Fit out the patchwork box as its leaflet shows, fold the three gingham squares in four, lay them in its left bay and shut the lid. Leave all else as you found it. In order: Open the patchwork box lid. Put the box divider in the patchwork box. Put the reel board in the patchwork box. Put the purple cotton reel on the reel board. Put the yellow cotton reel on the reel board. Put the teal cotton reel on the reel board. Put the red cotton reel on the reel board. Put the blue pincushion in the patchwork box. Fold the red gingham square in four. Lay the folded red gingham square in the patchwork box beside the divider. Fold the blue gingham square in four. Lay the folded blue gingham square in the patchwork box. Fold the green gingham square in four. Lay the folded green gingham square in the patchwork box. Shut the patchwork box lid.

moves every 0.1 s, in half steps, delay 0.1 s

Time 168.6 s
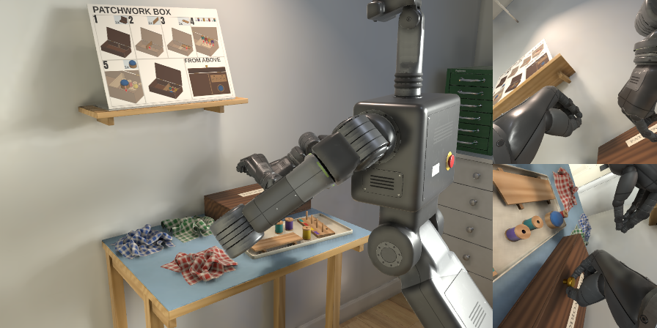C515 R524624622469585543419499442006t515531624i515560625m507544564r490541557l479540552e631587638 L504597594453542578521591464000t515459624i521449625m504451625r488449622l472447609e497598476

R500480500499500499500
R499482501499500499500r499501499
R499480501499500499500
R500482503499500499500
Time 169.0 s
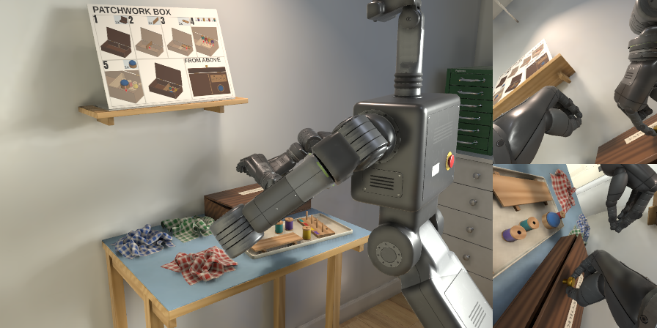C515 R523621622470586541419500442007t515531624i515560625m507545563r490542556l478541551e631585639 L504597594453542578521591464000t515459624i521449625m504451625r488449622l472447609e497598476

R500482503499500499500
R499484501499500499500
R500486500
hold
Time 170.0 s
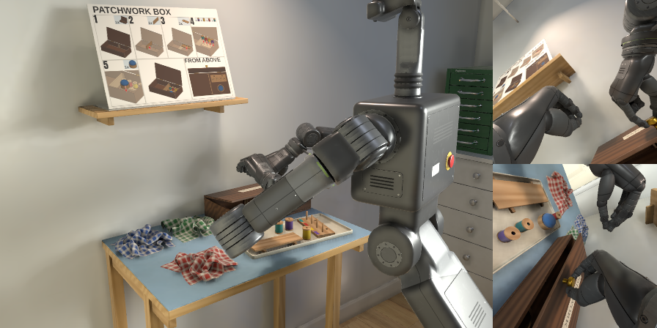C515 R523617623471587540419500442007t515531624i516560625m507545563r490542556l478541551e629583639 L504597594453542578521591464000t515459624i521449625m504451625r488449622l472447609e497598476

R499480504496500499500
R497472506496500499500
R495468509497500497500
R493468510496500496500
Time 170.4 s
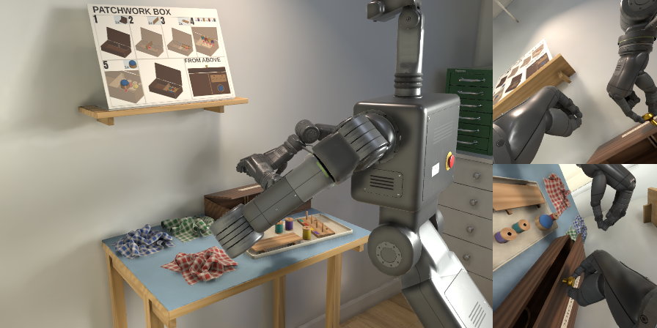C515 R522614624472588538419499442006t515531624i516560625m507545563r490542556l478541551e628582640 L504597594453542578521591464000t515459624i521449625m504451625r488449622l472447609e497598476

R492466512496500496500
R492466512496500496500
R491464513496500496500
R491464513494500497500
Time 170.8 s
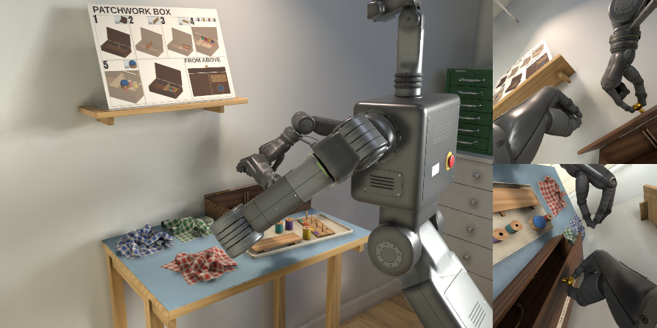C515 R520608627475590535419500442006t516532624i516560625m507545563r490542556l478541551e625578641 L504597594453542578521591464000t515459624i521449625m504451625r488449622l472447609e497598476

R491466513496500499500
R489468515497500497500
R488468516496500496500
R486470515496500496500t502518493i504483492r500501500
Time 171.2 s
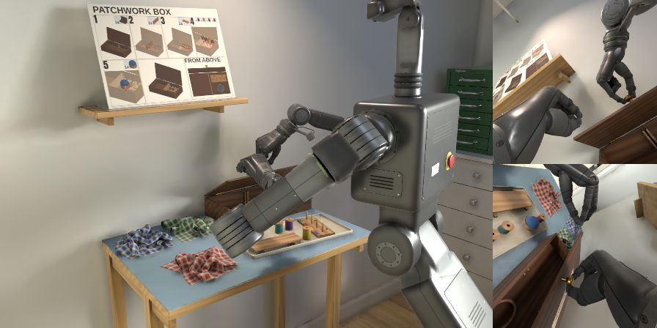C515 R518603630476592532419499442005t516533624i516559625m507545563r490542556l478541551e621575642 L504597594453542578521591464000t515459624i521449625m504451625r488449622l472447609e497598476

R486480517496500496500i503485493
R488482516t499494503i499507503m500499511r500498510l501498509
R493486513499500499500t499498502i499504503
R496490507499500499500t499500502i499502502
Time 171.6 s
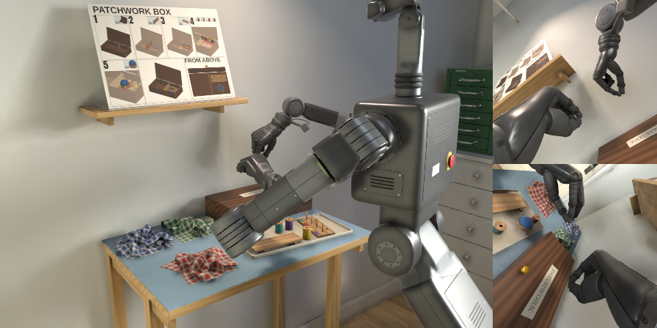C515 R515598634479593529419500442000t516541622i517551623m507545563r490543556l478541551e617572641 L504597594453542578521591464000t515459624i521449625m504451625r488449622l472447609e497598476

R499494501t500503501i500498501
Rt500504500i501496500
Rt501507498i501493498l500500499
Rt501514495i502488496m500500498r500500498l500500498
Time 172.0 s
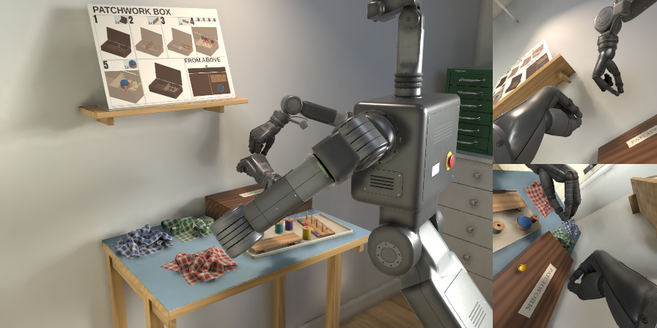C515 R514596635480594528419500442000t515540625i516554626m507544574r490540566l479539560e616571641 L504597594453542578521591464000t515459624i521449625m504451625r488449622l472447609e497598476

Rt501509497i501494498m499499501
Rt500491502i499513503m499500516
Rt500475503i502533503m498516539r500500501
Rt497452500i504543500m500550548l500500501
Rt501461499i505535497m501560534r500500502
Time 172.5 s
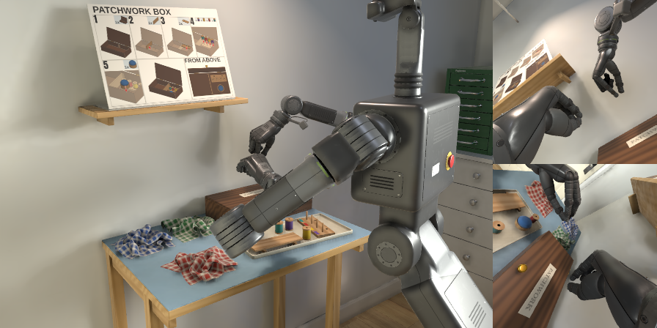C515 R514596635480594528419500442000t515539625i516559627m506542583r490540564l479539558e616571641 L504597594453542578521591464000t515459624i521449625m504451625r488449622l472447609e497598476

Rt501473497i505520497
Rt502485497i504512497m501520500
Ri503511497m500507499l501500501
hold
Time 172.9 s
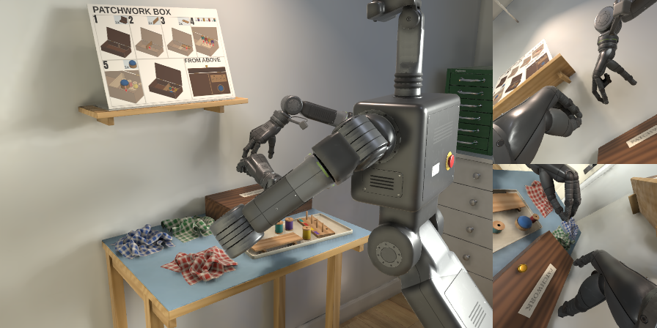C515 R514596635480594528419500442090t515495625i522597627m506602626r490540566l478539559e616571641 L504597594453542578521591464000t515459624i521449625m504451625r488449622l472447609e497598476

Li500502500
Lt506495499i500496501m500499500
Lt526486495i502471503m499488504r499492503l499499500
Lt543472483i506437493m498443506r496468505l494487502
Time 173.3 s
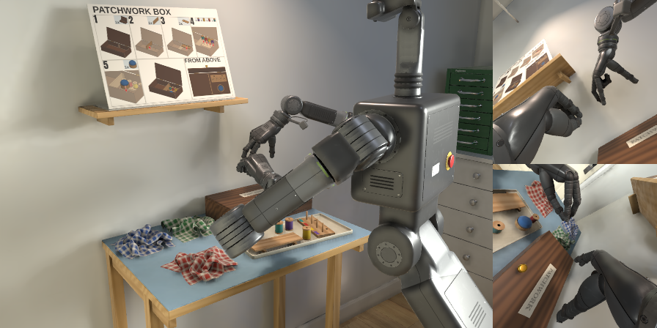C515 R514596635480594528419500442096t515488623i524606624m506606625r490540566l479539560e616571641 L504597594453542578521591464000t516458624i522447626m504450625r488449622l472447609e497598476

Lt543460469i507418474m499417492r495431494l486463497
Lt521455460i503434468m501417474r496425480l486444485
Lt498462465i500466476m502452474r499445476l494447476
Lt493479480m502482486l499473484
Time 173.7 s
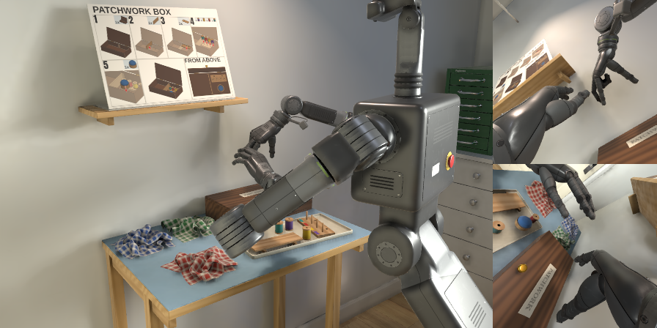C515 R514596635480594528419500442096t515488623i524606624m506606625r490540566l479539560e616571641 L504597594453542578521591464034t566419595i528371611m503370621r482385620l459411608e497598476

Lt494492493i500496496m501496496r500491492l502493494
Lt497504506i501504504m500528517r501508505l501501501
Lt492512514i503513510m500583512r503557518l504525513
Lt484519517i502524516m501605472r506597491l514566503
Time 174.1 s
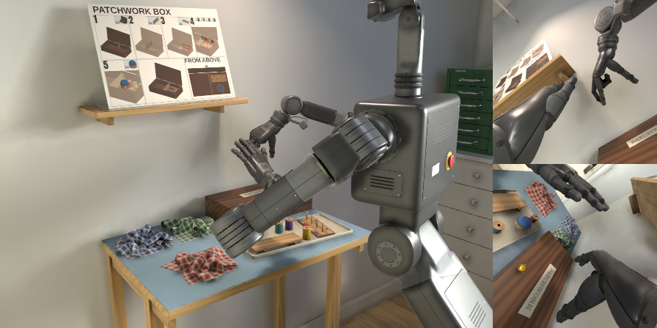C515 R514596635480594528419500442096t515488623i524606624m506606625r490540566l479539560e616571641 L504597594453542578521591464025t558399577i527361603m504357612r483362604l459384592e497598476

Lt478519512i502516511m501576443r506587451l517576469
Lt482513506i501511506r503544439l512551453
Lt490505501i500509504
Lt498502500m500500493l503500487
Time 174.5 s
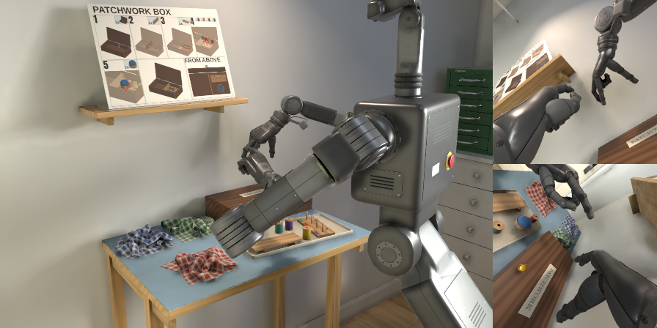C515 R514596635480594528419500442096t515488623i524606624m506606625r490540566l479539560e616571641 L504597594453542578521591464000t536419594i529383618m505461573r489464571l475464571e497598476

Ri500499500m500499500 Lt500501500m500499495l501499495
Rt500506501i500494501m500493500 L501500499r500500499l501500498
R504498496500504500500t500511501i500489501m500488500 L503502497t500501500l501500498
R505498491497508500500t500512501i500486501m500488500 L503508494499502499500m500499499l500499498
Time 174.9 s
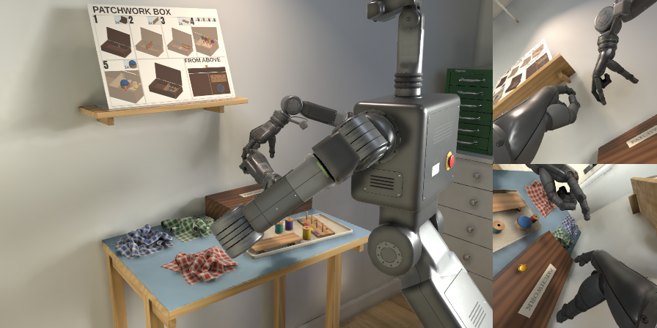C515 R514596635480594528419500442096t515489623i524604625m506604625r490540566l479539560e616571641 L504597594453542578521591464000t533421594i529390621m505460565r490462559l478464557e497598476

R508498488496510502500t500513500i500488500m500488500 L504516493l500499499
R512496484494514503500t500512500i500489500m500488500 L504522490497502500500l500499499
R514498483493520502500t500513500i500489500m500488500 L505524489496502499500
R516500480493526502500t500505500i500498500m500498500 L505526489497502497500
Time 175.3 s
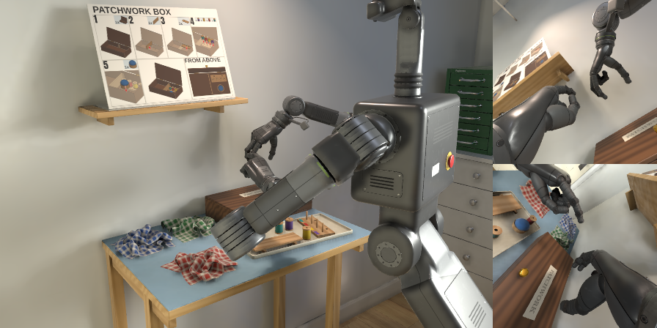C515 R516596633481594527415498448068t515505624i524587625m506588625r490540566l479539560e618572642 L505600593455544578521590462000t533422594i529390621m505460564r490462559l478463555e498599475

R516504477492528503500t500513499i500495499m500495499r500500498l500500498 L505528489497504497500
R516504477492528503500t500503500i500497500m500497500r501500500l500499500 L504528490496504499500
R516504480490530502500t500506500i500495500m500495500r500500499l500500499 L504526490496502499500e500500492
R515506481490530502500t501514498i499490500m500490499r500500498l500500498 L507528490496502499500e501500493
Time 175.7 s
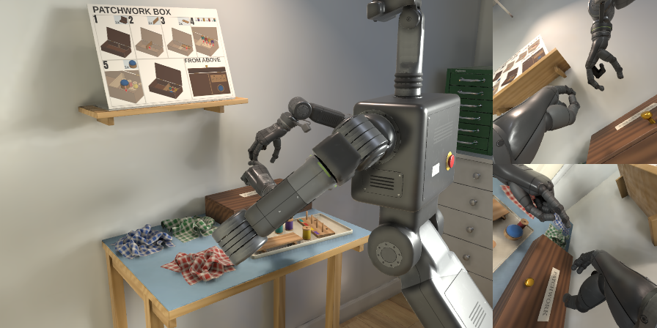C515 R519597629484596525406493466048t515517624i524580625m506581625r490540565l479539559e621574642 L506607591457546578522589459000t533422594i529390621m505460564r490462559l478463555e499600472

R514508483490530502500t500498500i501500500m500500501r500500501l500500501 L507528490497504497500e502502489
R514510483492530503500i500503500r500500501l500500501 L505528489497504497500e504502487
R511512483492530503500t499490501m500505501 L505528489496502499500e504502490
R511510485490530502500i500502500 L505528489496502499500
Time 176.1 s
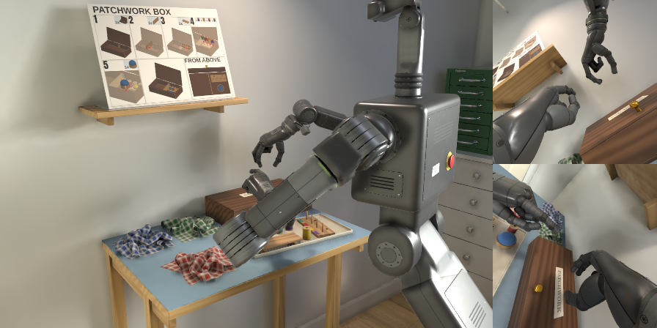C515 R522599625488597521401490488044t516519624i524577625m506578626r490540566l479539559e623577641 L507613589460549577522587456000t533422594i529390621m505460564r490462559l478463555e500601470

R509512487490530502500 L505528489497504497500
R508514488492530503500 L504526490497504497500
R507516490492530503500 L505522491
R507516493490530502500 L504516493497500500500
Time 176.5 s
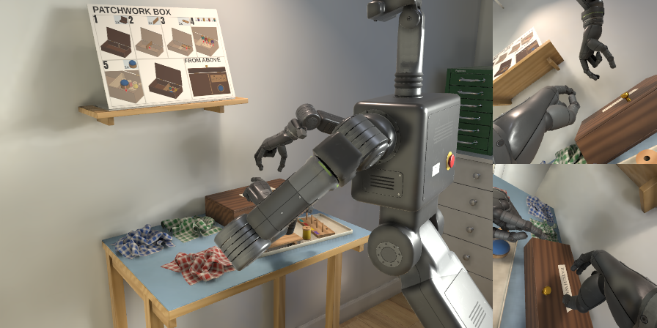C515 R524602623490598517401488508050t515514624i524579625m506580626r490540566l479539559e623581640 L508619587462551577523586454000t533422594i529390621m505460564r490462559l478463555e501601467

R507518493490530502500 L504510496
R505520494492530503500 L501506499
R505520494492530503500 L501502499500502500500
R504522496490530502500
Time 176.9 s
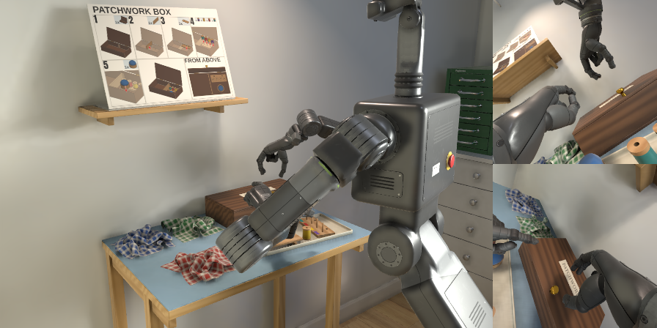C515 R525606621491599512405488530050t515514624i524579625m506580626r490540566l479539559e622585637 L508622586462553576523585452000t533422594i529390621m505460564r490462559l478463555e501602467

R501522496490530502500 L501496499500500500500
R501526499493524502500
R500530500496516502500
R500538500e505514494
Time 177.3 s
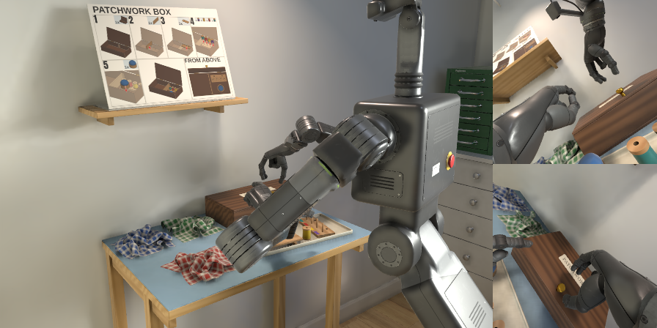C515 R526612620492599507416489552050t515514624i524579625m506580626r490540566l479539559e620590635 L508622586463553576523585452000t533422594i529390621m505460564r490462559l478463555e501602467

R499542501499502501500e510512495
R497540503
R497534503
R499524501
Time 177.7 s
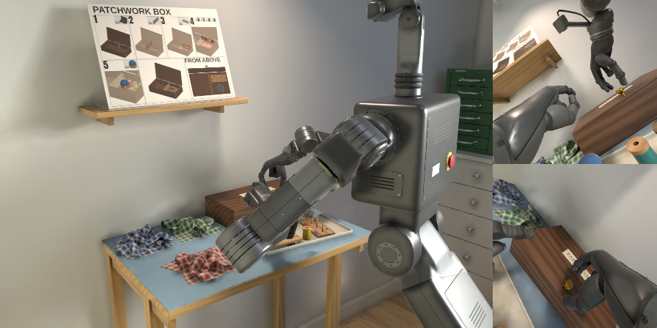C515 R525621621491599506418490556050t515514624i524579625m506580626r490540566l479539559e621593633 L509622586463553576523585452000t533422594i529390621m505460564r490462559l478463555e501602467

R500516500
R500506500
hold
hold
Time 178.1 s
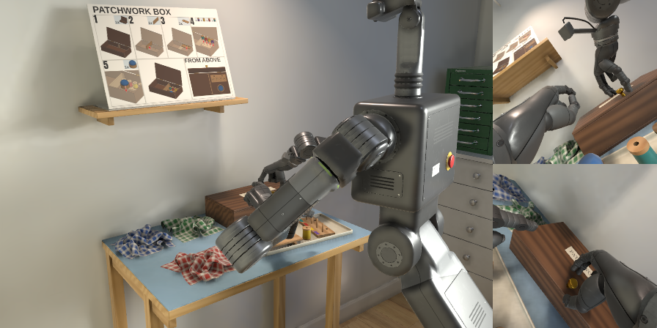C515 R525625621491599506417490556050t515514624i524579625m506580626r490540566l479539559e622594632 L508622586463553576523585452000t533422594i529390621m505460564r490462559l478463555e501602467

R501498499t500502500i500499500m500499500
Rt500506500i500495500m500495500
hold
Rt500505500i500495500m500494500
Rt500504500i500495500m500494500
Rt500504500i500495500m500494500
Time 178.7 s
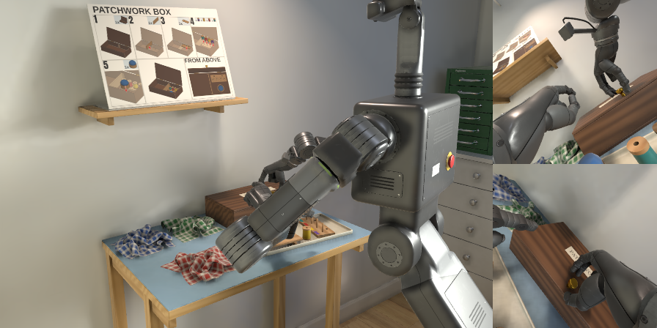C515 R525625621491599506417490555041t515519624i524575625m506575626r490540566l479539559e622594632 L508622586463553576523585452000t533422594i529390621m505460564r490462559l478463555e501602467

Rt500504500i500495500m500494500
Rt500504500i500495500m500494500
Rt500504500i500495500m500494500
Rt500505500i500495500m500494500
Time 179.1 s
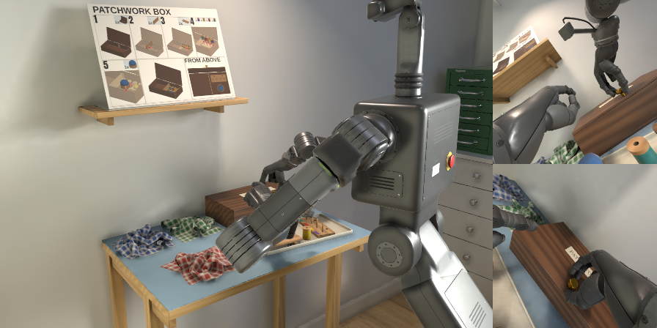C515 R525625621491599506417490555028t515524625i524568625m506567626r490540566l479539559e622594632 L508622586463553576523585452000t533422594i529390621m505460564r490462559l478463555e501602467

Rt500505500i500495500m500494500
Rt500505500i500495500m500494500
Rt500500499i500495500m500494500
Ri500495500m500499499
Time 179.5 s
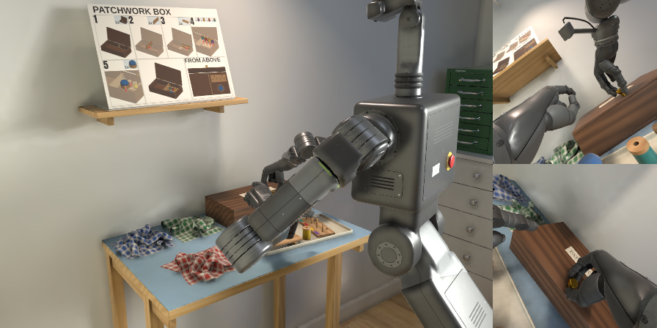C515 R525625621491599506417490555018t515528625i524562625m506560626r490540566l479539559e622594632 L509622586463553576523585452000t533422594i529390621m505460564r490462559l478463555e501602467

Ri500495500
Ri500494500
Rt500506499i499497499m500496499
Rt501517496i498493497m500491497r500501498l500500498
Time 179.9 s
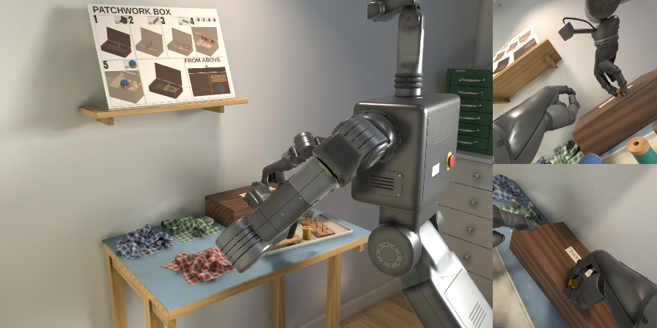C515 R525625621491599506417490555017t515527624i524558626m506559625r490540566l479539559e622594632 L508622586463553576523585452000t533422594i529390621m505460564r490462559l478463555e501602467

Rt502526491i497489494m499486494r500500497l501500497
Rt503528490i497487494m499486493r500500497
Rt502524491i497487495m499487494r500500497l501501497
Rt502521492m500490495r500500497
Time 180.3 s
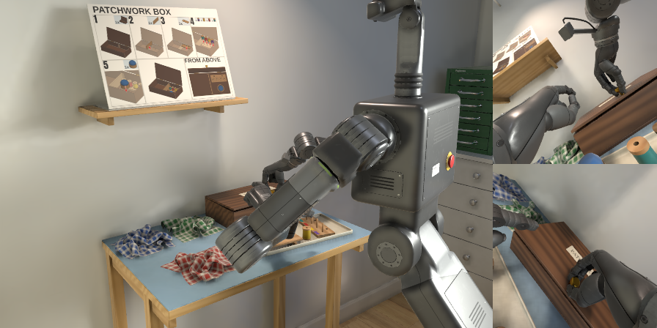C515 R525625621492599506417490555005t516534622i523555624m505553624r490540563l479539557e622594632 L508622586463553576523585452000t533422594i529390621m505460564r490462559l478463555e501602467

Ri498486494r500500497l500500498
Rr500500497l500500498
hold
R500494500500500500500r500501497l500501498
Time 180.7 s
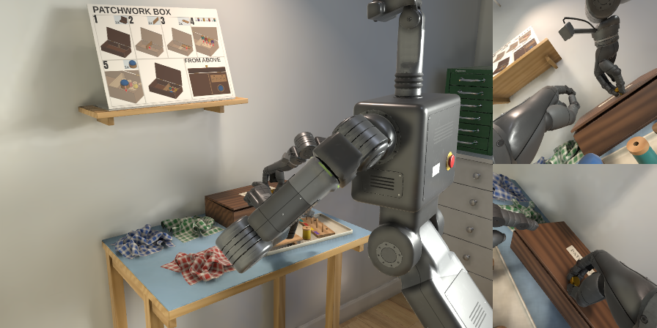C515 R525625621492600505417490555003t516536622i525554625m506553624r490540559l479540554e622594632 L509622586463553576523585452000t533422594i529390621m505460564r490462559l478463555e501602467

R500490500499500499500
R500488497496500496500t500515495i496489495m499492495l500501498
R500484497494500495500t499511497i496491496m499494496r499501499
R501480499491500495500m500493496l500501499
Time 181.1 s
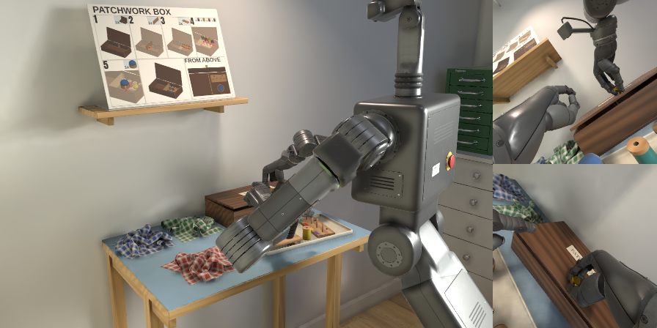C515 R525624621493600504417492556003t516536622i525554624m506554625r490541557l479541552e622594633 L508622586463553576523585452000t533422594i529390621m505460564r490462559l478463555e501602467

R500478500490500493500t501512496i496489495m500491495r500501499
R500476500488500492500t501514495i496486494m500489494r500501499
R500474500488500492500t501517493i496484493m500488493
R500474500488500492500
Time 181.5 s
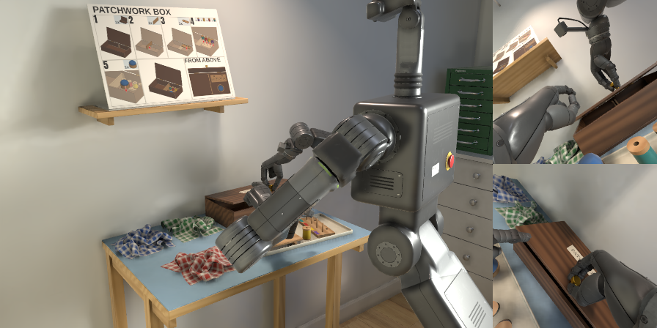C515 R525620621499600495417502556003t516537622i523556625m505555625r490542556l478542551e619591634 L508622586463553576523585452000t533422594i529390621m505460564r490462559l478463555e501602467

R500474500488500492500m500489494r500501500
R499474501488500492500
R497474503488500492500t501516494m498486492
R497474503488500492500
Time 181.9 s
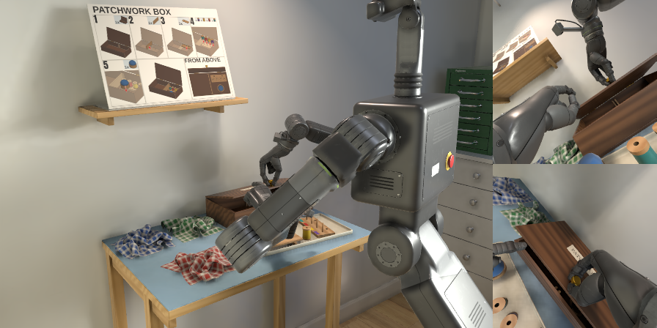C515 R524616621505599488418511555004t516537622i523556625m507556626r490543556l478542551e615588634 L508622586463553576523585452000t533422594i529390621m505460564r490462559l478463555e501602467

R497472503489500495500m498487493
R497472506490500493500
R495476509488500492500i498485494m497485492
R495476511488502492500
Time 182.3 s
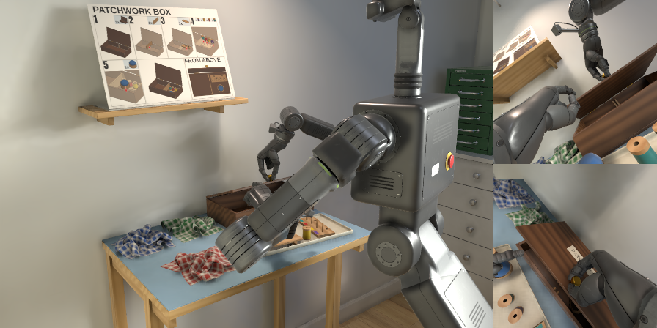C515 R524611622511597479418521554004t515537622i522555625m508556626r490543556l478542551e611585635 L508622586463553576523585452000t533422594i529390621m505460564r490462559l478463555e501602467

R493478510488502492500
R493478510488500492500
R492478512488500492500i496488495m495484491
R492478512490500493500m495485491
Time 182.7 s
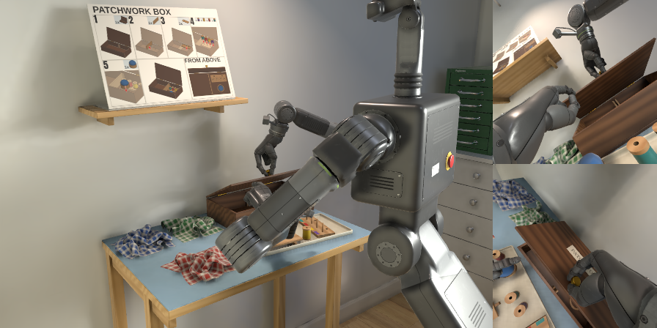C515 R522607624519593469421533551004t515536622i524553625m510556626r490543556l478542551e607582635 L508622586463553576523585452000t533422594i529390621m505460564r490462559l478463555e501602467

R492478512490500493500t503518494m495484490
R493480513488500492500 L501498499
R495482514488500492500
R495482514491500492500
